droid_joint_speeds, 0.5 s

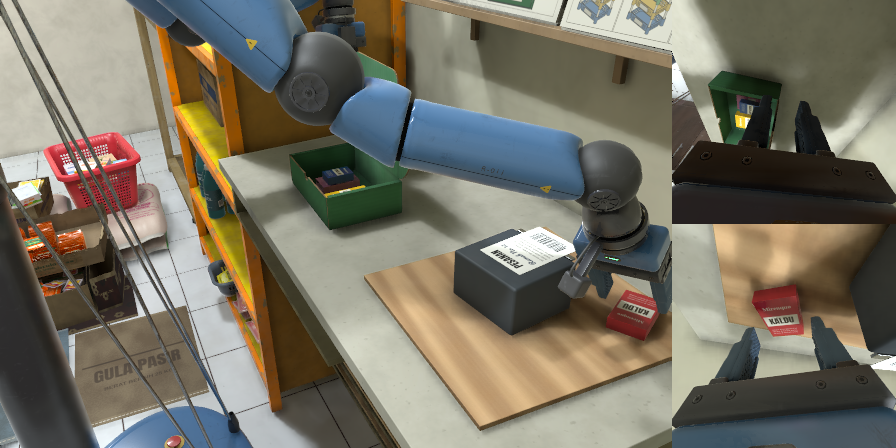R joints 41 39 38 22 -57 -67, 609 -579 924, 47 1 -88, -27 95 -14, 63. L joints -2 35 70 13 -110 -93, 613 150 1042, -10 -20 -97, 98 -16 -7, 31. Torso joints 822. Base. Camera -18 -949 1401, 41 77 -48, 86 -50 -6

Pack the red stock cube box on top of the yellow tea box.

[0.01, 0.21, -0.55, 0.11, 0.31, -0.17, 0.46, 0.00, 0.00, -0.01, 0.00, 0.00, 0.00, 0.67, 0.000, 0.000, 0.000, 0.000]
